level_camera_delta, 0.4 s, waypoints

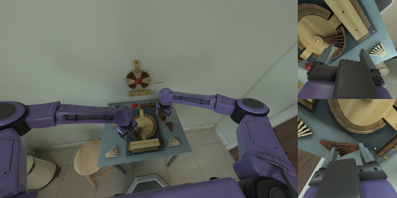R 94 597 388, -1 100 1, -77 -1 64, 71. L -116 595 261, 2 100 2, -69 3 -72, 84. Base. Camera 1461, 0 73 68, 100 0 0

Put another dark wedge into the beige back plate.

R420502419501496502490 L406508416498532502500 B500500500
